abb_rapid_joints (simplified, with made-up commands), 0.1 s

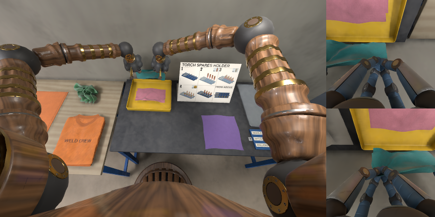R joints 10 95 -119 80 70 -55 37, 852 43 177, 46 0 -89, 63 71 32, 2, tips 0 -9 180, 10 -1 183, -2 12 181, -12 3 181. L joints 42 88 -109 92 61 -56 18, 851 229 175, 46 0 -89, -63 71 -33, 0, tips 0 9 180, 11 3 181, 1 -11 184, -9 -3 183. Torso joints 468. Base. Camera 108 5 847, 51 2 -86, 3 -100 0
T_ROB_R: MoveAbsJ [9.6,95.1,-119.2,79.6,70.4,-54.6,37.4], v10, fine, tool0;
T_ROB_R: g_MoveTo 1.9;
T_ROB_R: Set_thumb [0.0,-9.1,179.8];
T_ROB_R: Set_index [9.8,-1.2,182.9];
T_ROB_R: Set_middle [-2.0,12.4,180.8];
T_ROB_R: Set_ring [-11.9,3.2,180.9];
T_ROB_L: MoveAbsJ [41.8,87.5,-108.6,92.4,60.7,-56.2,18.3], v10, fine, tool0;
T_ROB_L: g_MoveTo 0.0;
T_ROB_L: Set_thumb [0.0,8.9,179.5];
T_ROB_L: Set_index [11.3,2.7,181.4];
T_ROB_L: Set_middle [1.1,-10.6,184.0];
T_ROB_L: Set_ring [-9.4,-2.7,183.5];
Set_torso [468.4];
Set_base [0.0,0.0,0.0];

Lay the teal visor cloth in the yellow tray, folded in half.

T_ROB_R: MoveAbsJ [9.1,94.0,-120.6,79.7,66.3,-53.4,40.7], v150, fine, tool0;
T_ROB_R: g_MoveTo 0.0;
T_ROB_R: Set_thumb [0.0,22.4,157.3];
T_ROB_R: Set_index [-39.2,-0.2,143.1];
T_ROB_R: Set_middle [0.3,-32.1,144.2];
T_ROB_R: Set_ring [33.9,-0.4,143.4];
T_ROB_L: MoveAbsJ [41.8,86.4,-110.1,92.4,57.1,-54.5,20.5], v100, fine, tool0;
T_ROB_L: Set_thumb [0.0,-22.2,156.6];
T_ROB_L: Set_index [-34.3,-0.2,142.6];
T_ROB_L: Set_middle [0.2,42.1,143.7];
T_ROB_L: Set_ring [41.8,-0.1,145.3];
Set_base [0.0,-0.1,0.0];
